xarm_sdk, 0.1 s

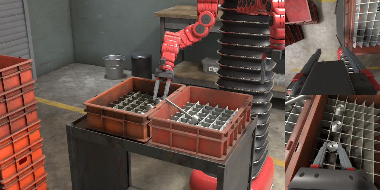R 669 -181 872, 59 7 -81, 13 -99 1, 35. L 646 300 1017, 0 0 -100, 0 -100 0, 80. Camera 2068 532 1493, -81 -46 -36, -49 87 -2
right.set_servo_cartesian([668.9, -180.6, 872.4, 179.6, -36.3, 7.5])
right.set_gripper_position(370)
left.set_servo_cartesian([645.6, 300.3, 1017.4, -180.0, 0.1, 0.0])
left.set_gripper_position(850)

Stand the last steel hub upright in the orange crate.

right.set_servo_cartesian([668.9, -180.5, 871.1, 179.7, -36.3, 7.4])
right.set_gripper_position(543)
left.set_servo_cartesian([645.8, 300.4, 1017.3, -180.0, 0.1, 0.0])
